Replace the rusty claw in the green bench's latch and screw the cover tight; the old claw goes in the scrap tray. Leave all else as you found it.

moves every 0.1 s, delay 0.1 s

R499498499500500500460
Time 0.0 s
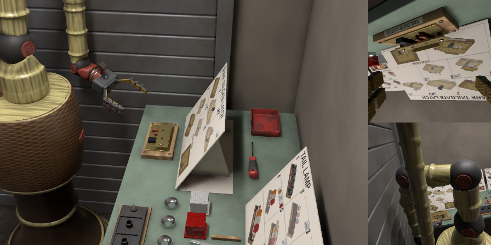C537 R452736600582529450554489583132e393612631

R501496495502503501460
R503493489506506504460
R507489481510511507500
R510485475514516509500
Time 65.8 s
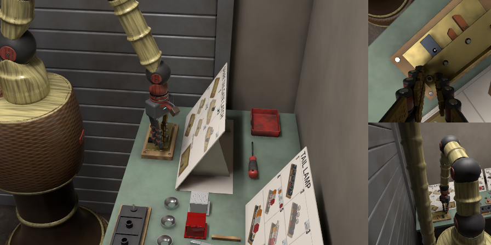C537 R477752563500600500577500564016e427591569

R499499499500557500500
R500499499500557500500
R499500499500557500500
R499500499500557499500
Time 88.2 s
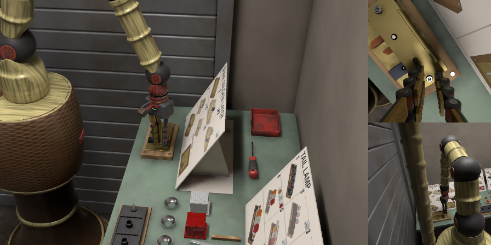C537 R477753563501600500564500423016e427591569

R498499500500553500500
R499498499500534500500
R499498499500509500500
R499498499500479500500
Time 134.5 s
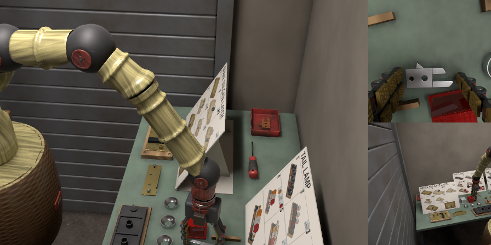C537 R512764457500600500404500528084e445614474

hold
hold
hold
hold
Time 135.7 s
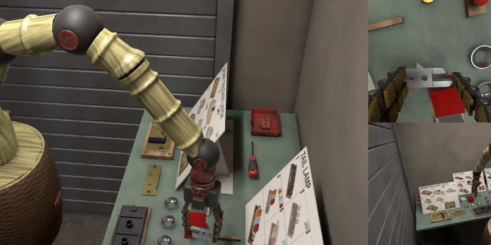C537 R511747457501600500404501528071e439604475

R466485529500498500500
R458495535500497500500
R457497536500497501500
R458499537501497501500
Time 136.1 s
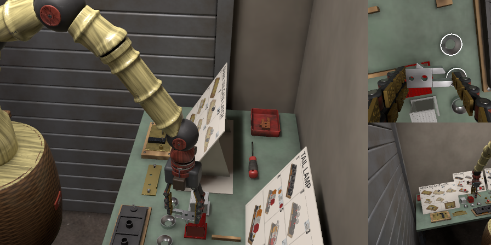C537 R496741469501600499403501525071e430593481

R461499539501497501500
R465499543501497501500
R469498546500497501500
R475498549
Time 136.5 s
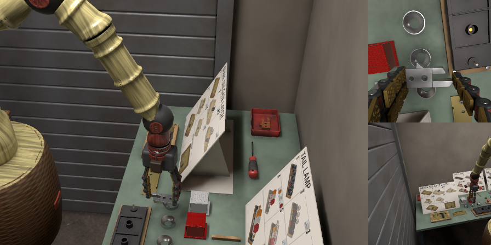C537 R480742487500600499402500521071e421587490

R481498552501498500500
R487499554501498500500
R492499555501498500500
R497498555502498500500
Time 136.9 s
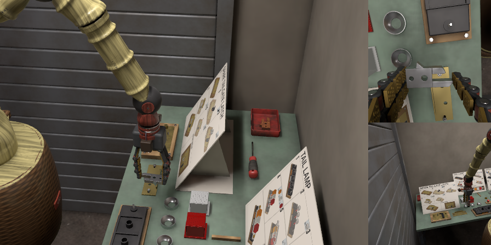C537 R473742509500600498402501518071e417584501

R500498555502498500500
R502498555
R502498555501499500500
R503498556501498500500
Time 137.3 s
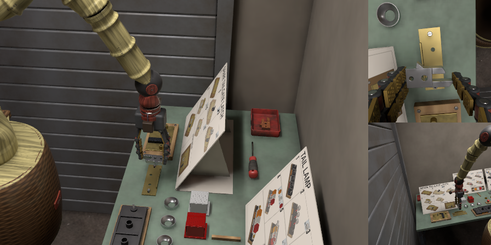C537 R473742532500600499401501516071e417585514

R503498556
R503498556501499500500
R503498556502499500500
R503498555502498500500
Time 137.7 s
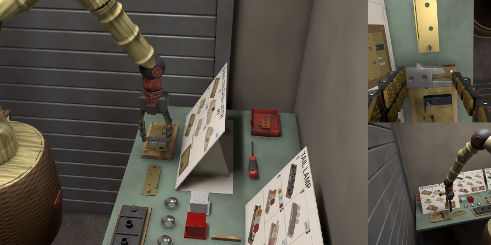C537 R474742556500600498401500513071e417588526

R503498555
R503499554501498500500
R502502550
R502510536
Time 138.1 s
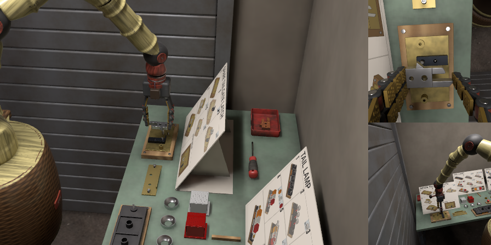C537 R475743579500600499401500510071e418593538

R501517520
R500518506
R500512500
R499505499
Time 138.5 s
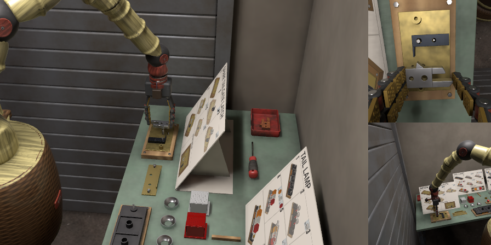C537 R475750587500600499401500510071e420600545

hold
hold
R499498499
hold
hold
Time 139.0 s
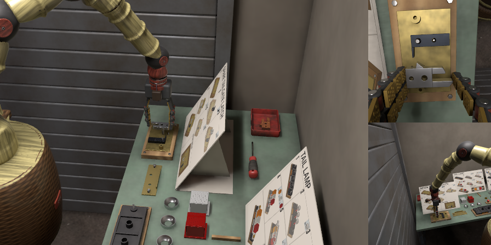C537 R475751587500600500401500510071e421601546

R499497498
hold
R499497498
hold
hold
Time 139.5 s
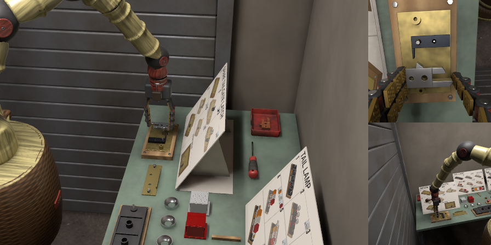C537 R475751587500600500401500510071e421601545

hold
R500499498
R501500497500499500500
R501501496
R500502497
R499503498500500499500
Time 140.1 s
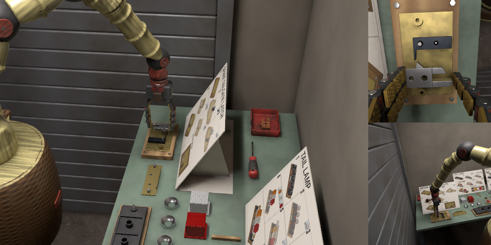C537 R476752586500600500400500510071e422602545

R499503499
R499502499
R499503499
R499503499
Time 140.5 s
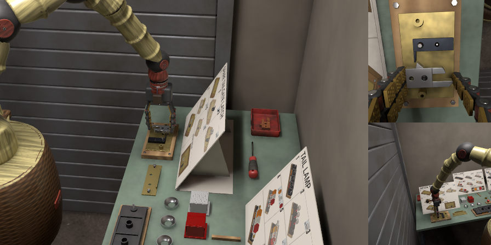C537 R476754585500600499400500510071e422603546

R499503499
R499502499
R499502499501500500500
R499502499
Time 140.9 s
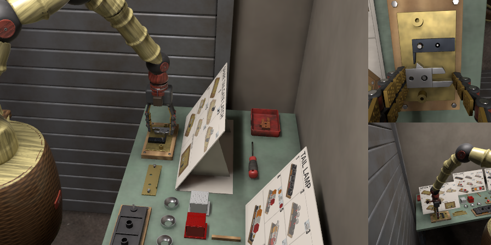C537 R476756585500600499400500509071e423604546

R499501499
R499500499
R499500499
R499500499
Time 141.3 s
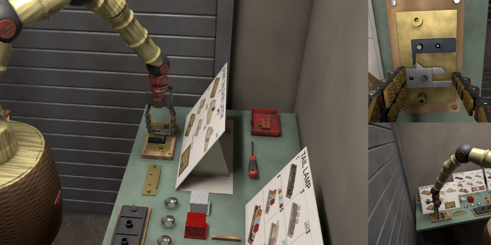C537 R476757585500600500400500509071e423605546

hold
R499500499
hold
R499501499
R499498499
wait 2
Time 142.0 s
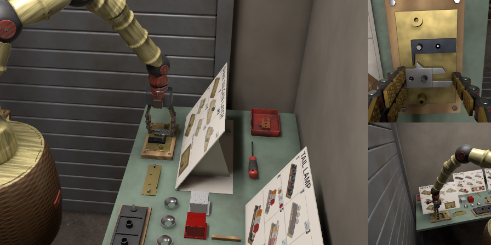C537 R476758585500600500400500510071e424605546

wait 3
R499498499500500500510
R499498499500500500509
hold
hold
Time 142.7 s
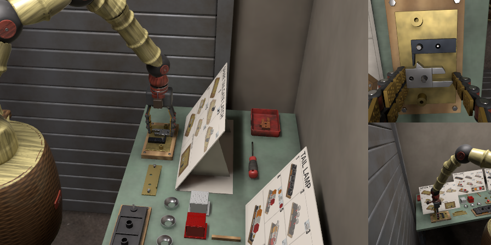C537 R476758585500600500400500510072e424605546

hold
hold
R499494499
R499486499
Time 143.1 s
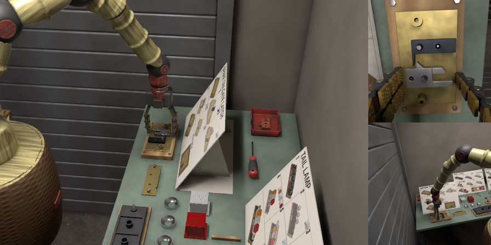C537 R476758585500600500400500510080e424605546

R499476497500497500460
R499467493500491500460
R499468486500481500460
R500477479500469500500
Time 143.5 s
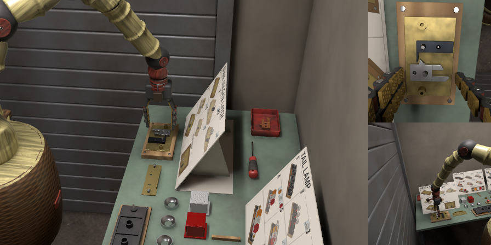C537 R476748584500600500400500500080e421599543

R499490474499462500500
R500496473499460500500
R499498473499459500500
R499498473499459500500
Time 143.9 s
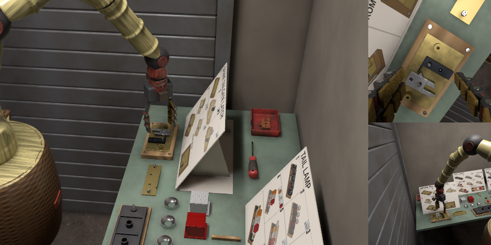C537 R476744572500600500419500441074e419593535

R499499472499460500460
R499498473500460500460
R499498473500459500460
R499498473499459500467
